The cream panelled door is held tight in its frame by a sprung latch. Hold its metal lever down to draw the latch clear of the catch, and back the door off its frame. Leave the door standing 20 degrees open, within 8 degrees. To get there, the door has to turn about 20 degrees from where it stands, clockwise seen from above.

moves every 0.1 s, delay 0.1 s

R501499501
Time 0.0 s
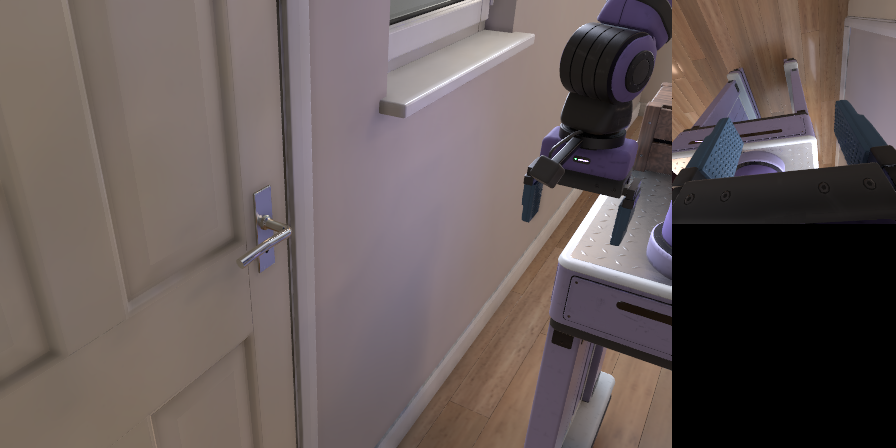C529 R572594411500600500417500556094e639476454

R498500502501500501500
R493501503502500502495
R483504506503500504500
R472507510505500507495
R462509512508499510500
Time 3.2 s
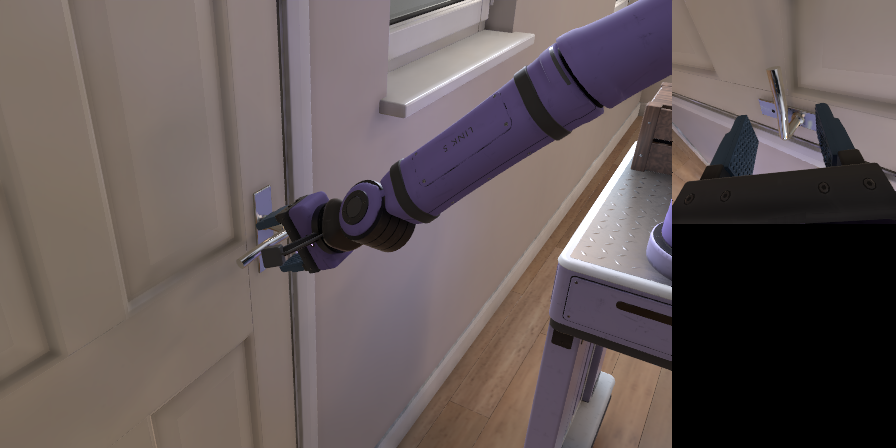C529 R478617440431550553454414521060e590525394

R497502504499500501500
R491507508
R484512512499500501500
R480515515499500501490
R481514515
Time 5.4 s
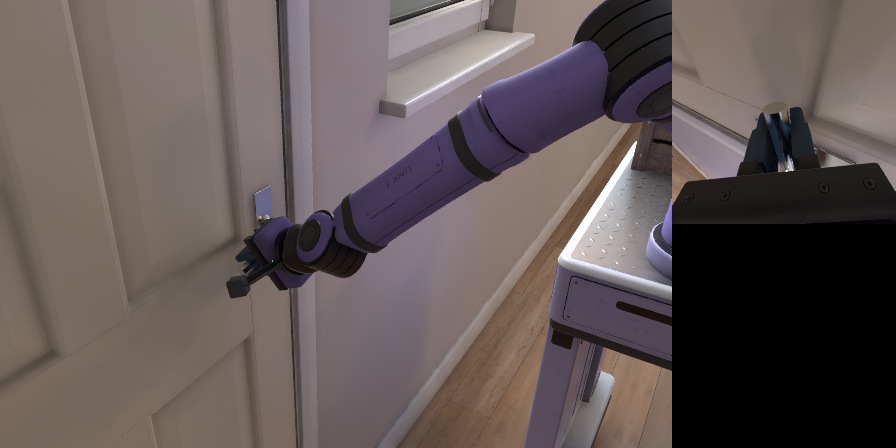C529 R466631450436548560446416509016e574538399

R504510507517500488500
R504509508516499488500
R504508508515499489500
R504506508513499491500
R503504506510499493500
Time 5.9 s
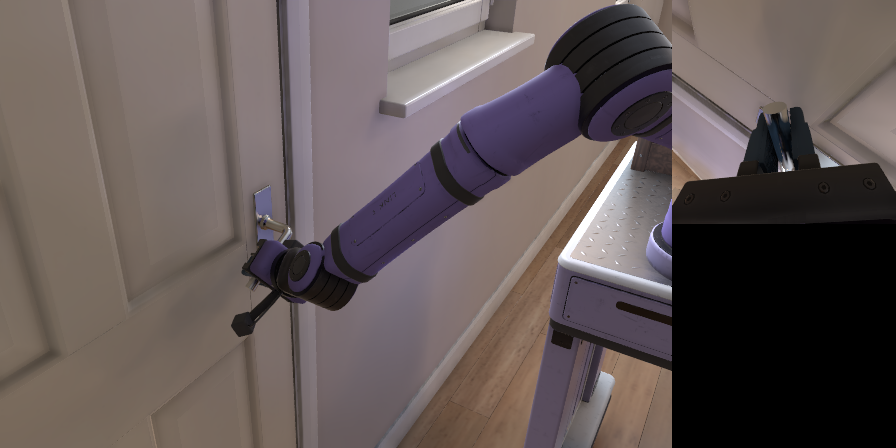C529 R468638453446539574430430485016e569546400

R503502505507500494500
R504500502
R506499499
R511498494501502499500
R516498490501503499500
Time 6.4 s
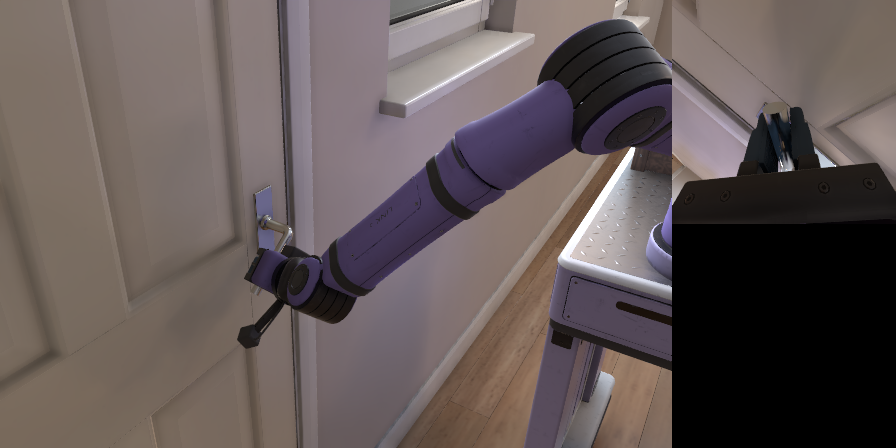C529 R469639454448536577426436480016e568547400

R521498485500504499500
R524498481500505499500
R524496478496505502500
R522493475492505506500
R519491474489504509500
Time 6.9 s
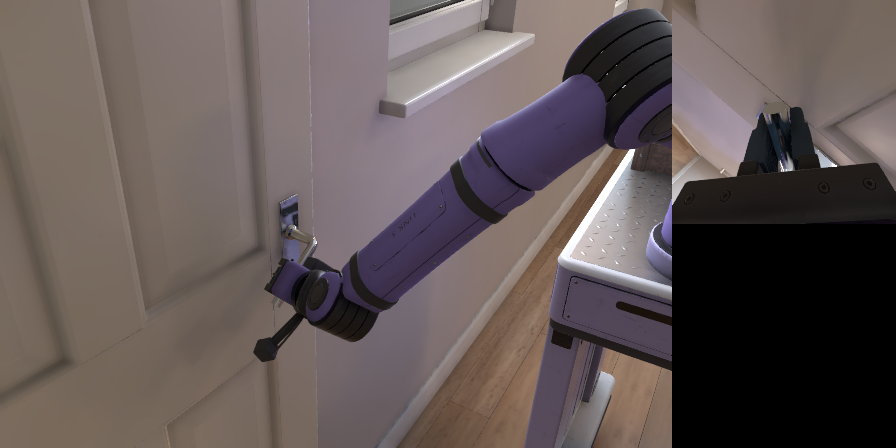C529 R481638443455538580427432491016e576541394

R518489473488504511500
R518489473487504511500
R518489472487504511500
R518489473488504511500e519483495
R518489473489504511500
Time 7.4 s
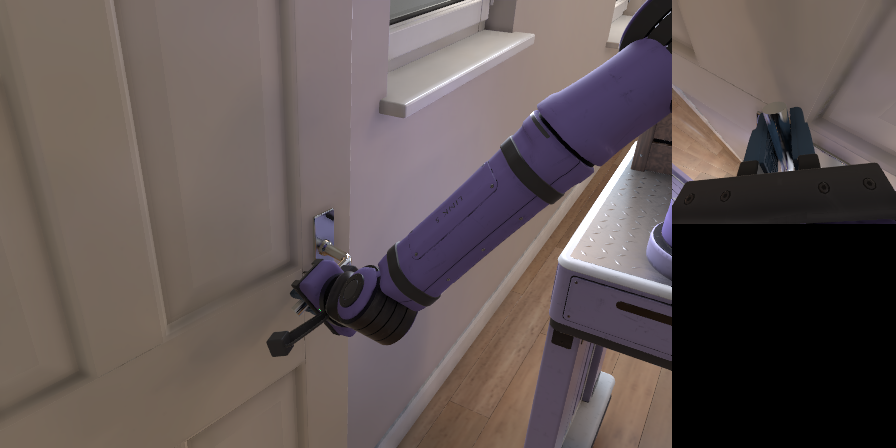C529 R491633429453547575444419515016e586532390

R517491474491504510500
R516493476494504507500
R514494478495503505500
R511496481497502504500
R509497484498502503500
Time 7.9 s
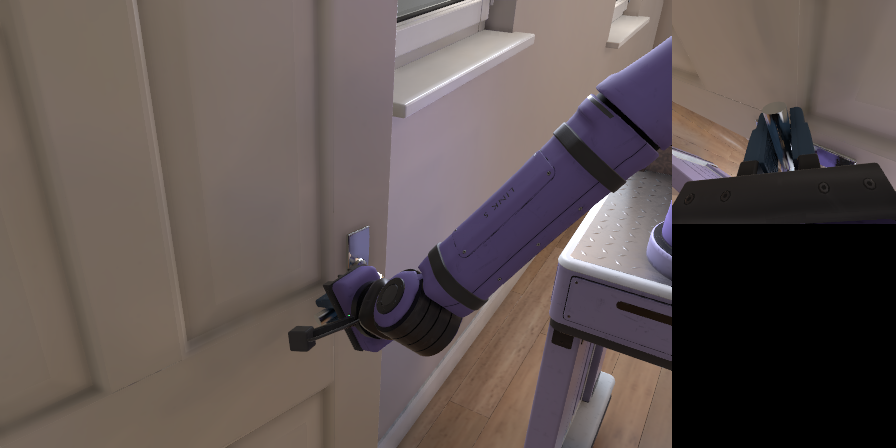C529 R499629416453550573459415531016e595528387

R508497486498501502500
R506498488498501502500
R504498491499501502500
R502498494499500502500
R500498496498499502500
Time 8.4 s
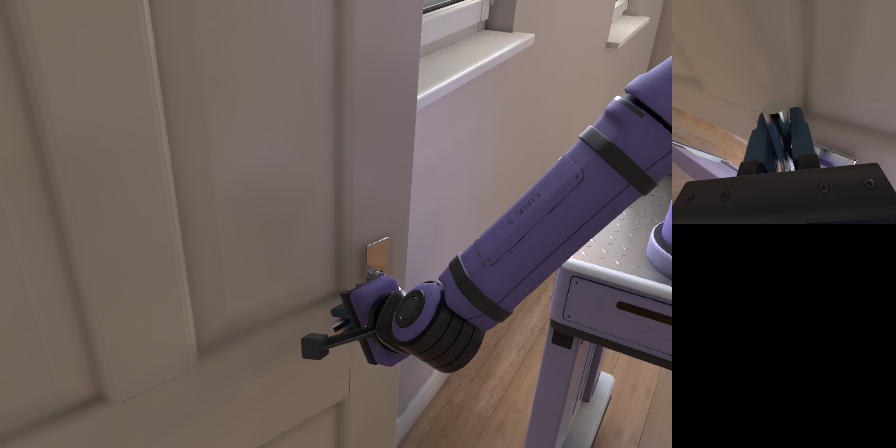C529 R503628410455550574463414535016e597527385

R499498498498499502500
R499498498
hold
R499498499499499501500
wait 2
R499498498499499501539
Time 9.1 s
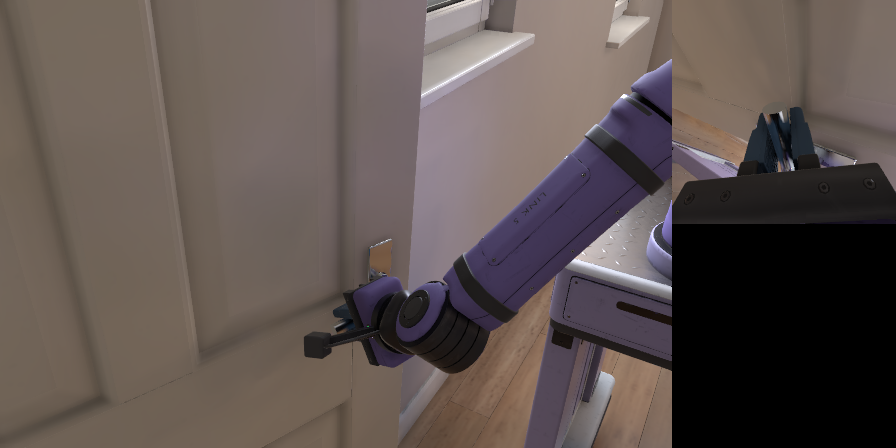C529 R504628409454550573464414536016e598527385

R499497497
R502496497
R505494494
R510489486
R516484478
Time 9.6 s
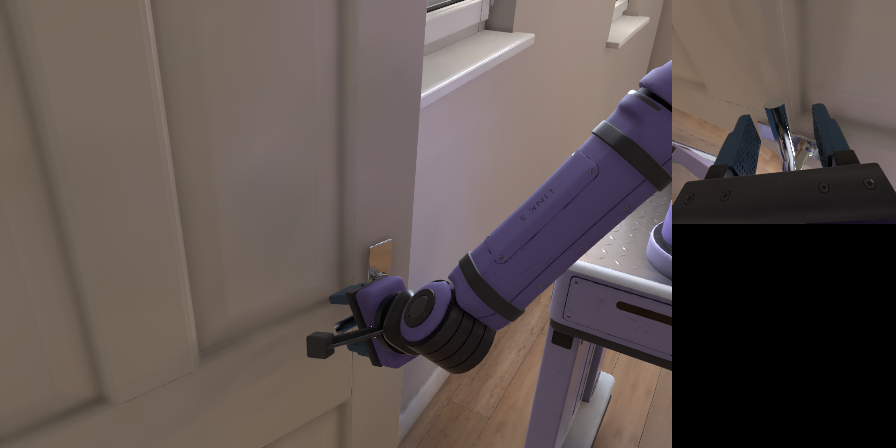C529 R506625405453550572465414537055e601525384

R520479472
R521477470
R517481475
R512487483
R507494492
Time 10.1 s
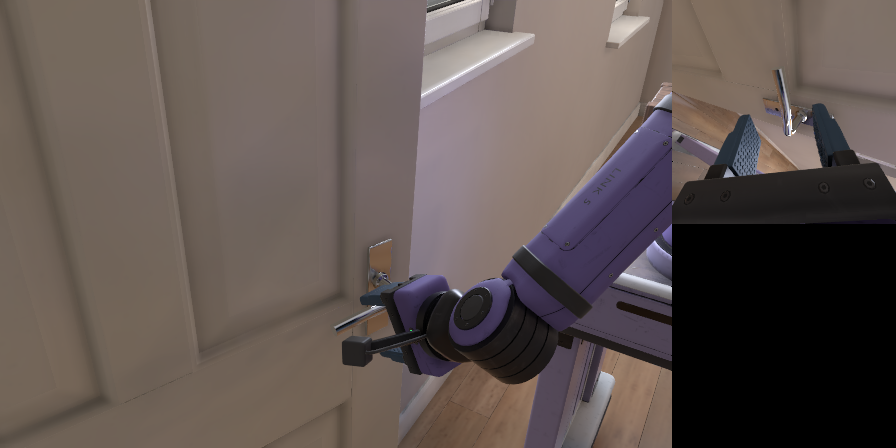C529 R514616392453550572465414537055e608520384

hold
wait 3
R501498501
hold
hold
hold
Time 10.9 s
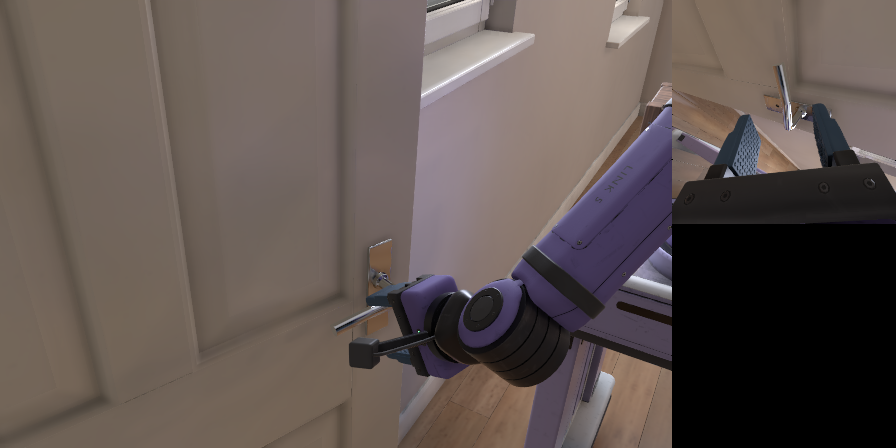C529 R515615391453550573465414537055e610519384

hold
hold
hold
hold
hold
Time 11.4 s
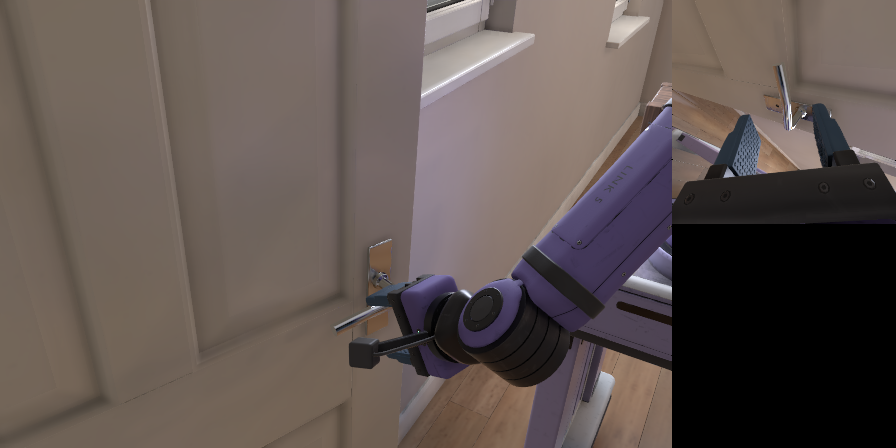C529 R515615391453550573465414537055e610519384

hold
hold
hold
hold
hold
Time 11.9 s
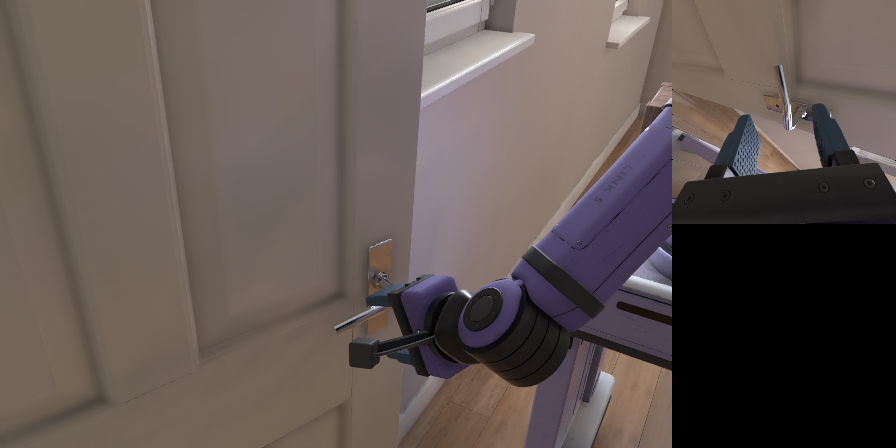C529 R515615391453550573465414537055e610519384

done
